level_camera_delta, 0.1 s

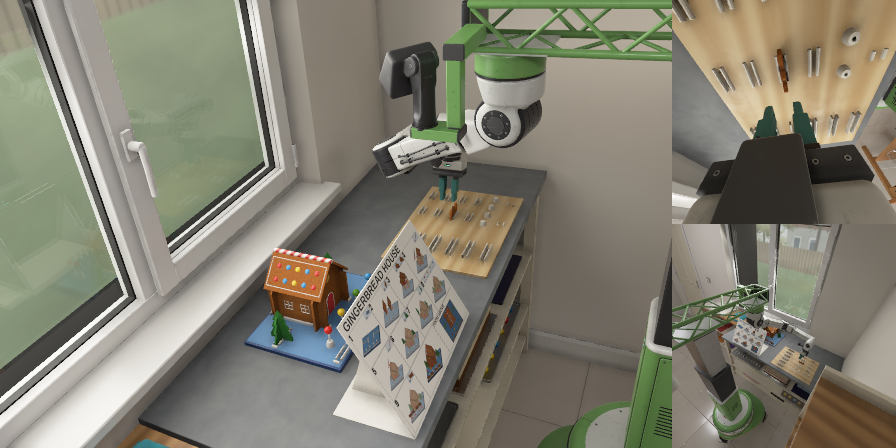R 253 955 1686, -8 98 -18, 89 -1 -45, 26. Base. Camera 1052, -6 52 85, 99 11 0

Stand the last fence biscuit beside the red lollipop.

R516512518500500500500 B500500500
